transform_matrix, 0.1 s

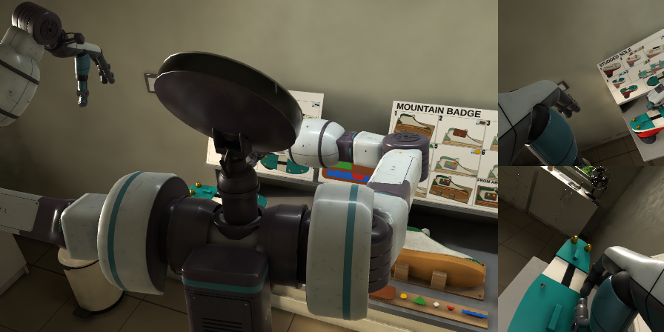R 649 218 209, 1 0 -100, 26 97 0, 7, tips 25 39 133, 27 76 136, 9 56 88. L 454 521 681, 0 0 -100, -100 0 0, 119, tips 21 14 152, 30 -130 154, 6 -130 154. Base. Camera -634 -244 1216, 79 26 -56, 24 -96 -10
right matrix: -0.966 0.258 0.008 0.649 0.258 0.966 -0.005 0.218 -0.009 -0.002 -1.000 0.209; gripper: 0.007; thumb: 0.025 0.039 0.133; index: 0.027 0.076 0.136; middle: 0.009 0.056 0.088
left matrix: -0.001 -1.000 -0.001 0.454 -1.000 0.001 -0.001 0.521 0.001 0.001 -1.000 0.681; gripper: 0.119; thumb: 0.021 0.014 0.152; index: 0.030 -0.130 0.154; middle: 0.006 -0.130 0.154
base: 0.000 0.000 0.000

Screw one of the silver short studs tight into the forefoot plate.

right matrix: -0.966 0.259 0.010 0.649 0.259 0.966 -0.005 0.218 -0.010 -0.002 -1.000 0.210; gripper: 0.008; thumb: 0.015 0.039 0.133; index: 0.036 0.075 0.136
left matrix: -0.001 -1.000 0.000 0.454 -1.000 0.001 -0.001 0.521 0.001 0.000 -1.000 0.682
